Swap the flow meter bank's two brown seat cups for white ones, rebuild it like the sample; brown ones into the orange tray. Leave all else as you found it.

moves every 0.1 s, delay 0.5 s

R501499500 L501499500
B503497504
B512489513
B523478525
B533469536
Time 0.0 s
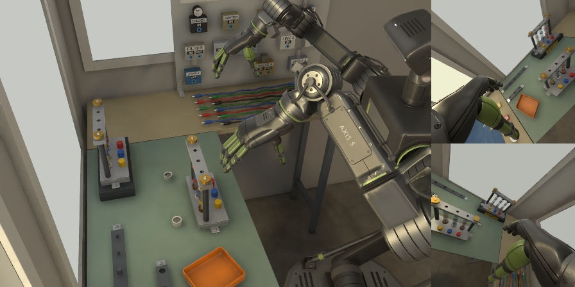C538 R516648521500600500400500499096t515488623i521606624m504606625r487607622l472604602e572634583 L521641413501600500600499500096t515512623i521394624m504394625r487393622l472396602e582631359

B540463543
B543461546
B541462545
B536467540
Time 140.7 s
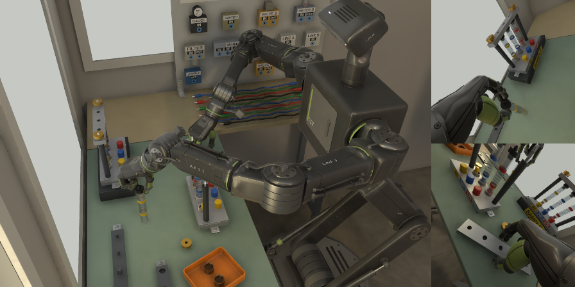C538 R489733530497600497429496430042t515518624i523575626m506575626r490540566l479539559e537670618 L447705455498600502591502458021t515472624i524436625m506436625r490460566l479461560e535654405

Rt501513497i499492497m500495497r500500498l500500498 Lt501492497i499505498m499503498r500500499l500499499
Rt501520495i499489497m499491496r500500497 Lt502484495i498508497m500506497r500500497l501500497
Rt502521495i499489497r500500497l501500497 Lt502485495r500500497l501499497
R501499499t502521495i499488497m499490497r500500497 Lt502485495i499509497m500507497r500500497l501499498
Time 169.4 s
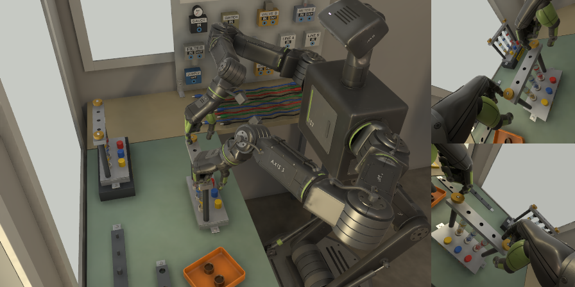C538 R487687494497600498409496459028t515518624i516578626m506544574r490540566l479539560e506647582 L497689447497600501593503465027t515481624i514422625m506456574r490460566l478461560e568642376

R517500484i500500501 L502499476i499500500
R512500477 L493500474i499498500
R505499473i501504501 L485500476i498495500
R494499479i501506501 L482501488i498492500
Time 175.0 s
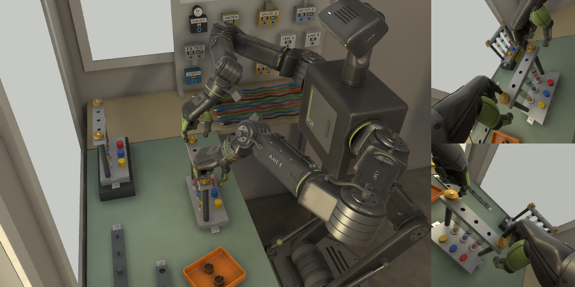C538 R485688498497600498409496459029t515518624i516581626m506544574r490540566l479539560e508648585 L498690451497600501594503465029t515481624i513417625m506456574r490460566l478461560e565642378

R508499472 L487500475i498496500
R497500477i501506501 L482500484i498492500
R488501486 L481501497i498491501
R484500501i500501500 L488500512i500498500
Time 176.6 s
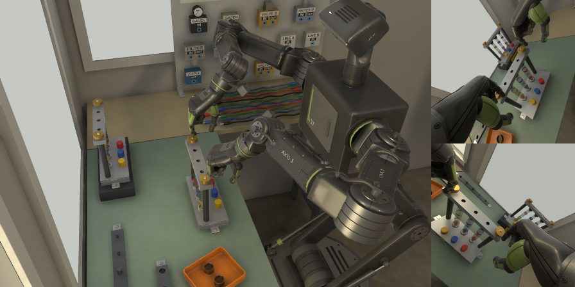C538 R492688502496600498409496460025t515518624i514572625m507544574r490540566l479539560e510648590 L506690450497600501593504464025t515482624i516426625m506456574r490460566l478461560e571642375

R484499513i500499500 L495498525
R488499522 L506498528e485491511
R494499527 L516498527i501502500
R505499524i499494500 L522498518i502507500
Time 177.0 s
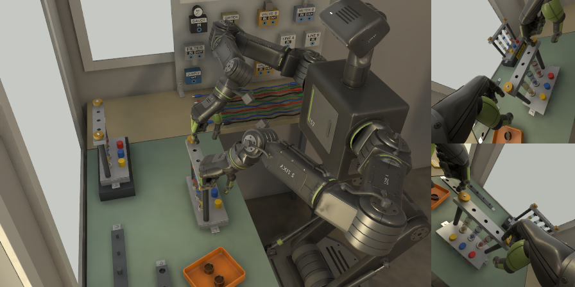C538 R492688493496600499409496459027t515518624i515575625m506544574r490540566l479539560e507645582 L499690443497600502593503464026t515481624i515425625m506456574r490460566l478461560e572644374

R514499516i499493500 L524498504i502510499
R518499501 L517499487
R518499487i500499500 L507500475i500501500
R513499477i500501500 L495501472i499498500
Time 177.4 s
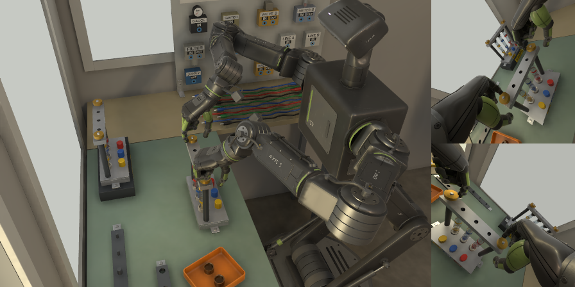C538 R485688498497600498409496459029t515518624i516581626m506544574r490540566l479539560e508648586 L498690451497600501594503465029t515481624i513418626m506456574r490460566l478461560e565641378

R507499473i501503500 L486500475
R497500478i501506501 L482499486
R489500487i500506500 L481499500e488497506
R485499501i500502500 L487499515e483492510
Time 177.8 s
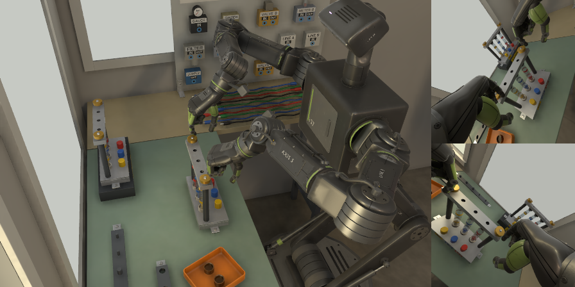C538 R491688503496600498409496459026t515518624i514573625m506544574r490540566l479539560e511648592 L506690451497600501593504464025t515482624i516427625m506456574r490460566l478461560e568641377

R484499513i500499500 L495499525
R489499514 L500499521
R496499509 L503498512
Li502504500
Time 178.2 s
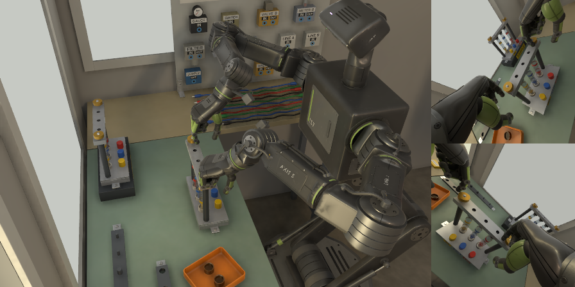C538 R491688493497600499409496459027t515518624i515576626m506544574r490540566l479539560e506647581 L498690443497600502593503464026t515481624i515425625m506456574r490460566l478461560e571643375

Ri499495499 Li502505500
Ri499493499 Li502507500
hold
R501499508i499492499 L506499506i502509500
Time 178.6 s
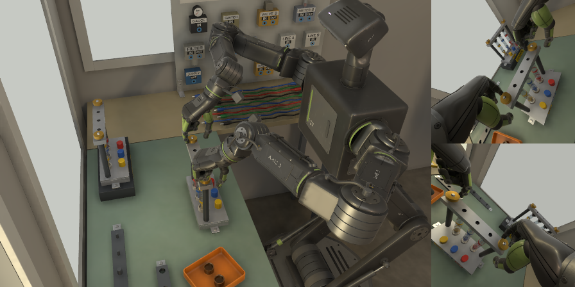C538 R486688496497600498409496459028t515518624i516579626m506544574r490540566l479539560e507648584 L496690450497600501594503465028t515481624i514421625m506456574r490460566l478461560e565641378

R500499518i499491499 L513499514
R504499522i500490499 L520499516i502510500
R512499518i501490499 L524499508i501512499
R517499506 L520499493i500508499
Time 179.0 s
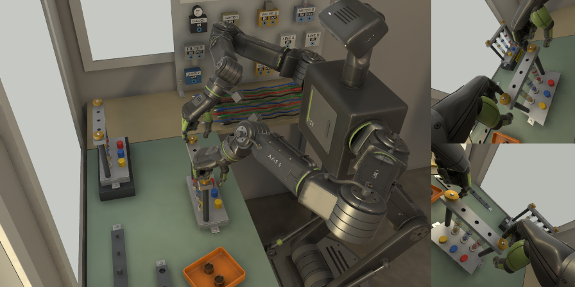C538 R486688496496600498409496459029t515518624i515579626m506544574r490540566l479539560e508648585 L496690450497600501594503465028t515482624i515421625m506456574r490460566l478461560e565641378

R518499491i500502500 L511499479i499498500
R515500481i500505501e492490481 L500500473i499495500
R509500476e489492475 L490500474i499494500
R502500477i500507501e490495475 L484500482i499497500
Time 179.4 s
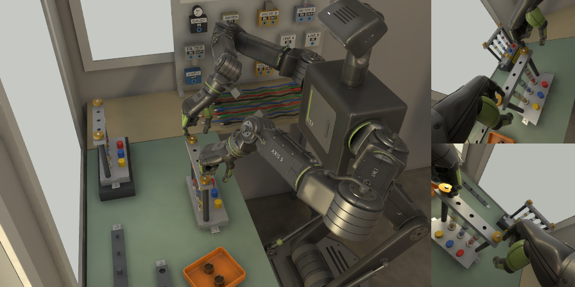C538 R486688503496600498409496459025t515518624i514573625m507544574r490540566l479539560e510649590 L502690455497600501593503464025t515482624i516427626m506456574r490460566l478461560e564640379

R492500483i500507501e493498483 L480499494i499497500
R486499495i500503500e498501495 L484499507
R484499509i501500500 L491498520
R486499519i500499500 L501499527e483491511
